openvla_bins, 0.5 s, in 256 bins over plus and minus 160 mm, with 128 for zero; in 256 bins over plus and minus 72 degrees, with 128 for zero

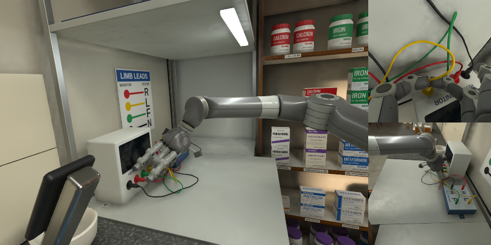R -97 179 722, -55 84 -1, -30 -21 -93, 0, tips 0 -12 156, 30 105 171, 0 9 159, -30 105 171. Base. Camera 352, -6 -98 -19

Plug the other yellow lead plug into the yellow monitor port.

133 128 125 128 128 128 28 128 112 135 128 141 118 128 152 140 128 141 118 128 128 128
